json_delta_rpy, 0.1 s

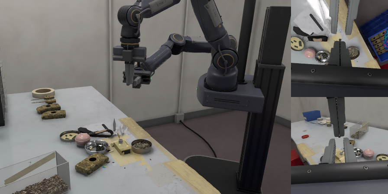R 385 520 182, -12 99 0, 99 12 0, 16. L 381 557 200, 0 0 -100, -99 -13 0, 0. Camera 72 1397 426, 27 -91 -31, -96 -29 3

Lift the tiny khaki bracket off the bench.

{"left": {"position": {"x": 0.2, "y": -3.5, "z": 0.2}}}
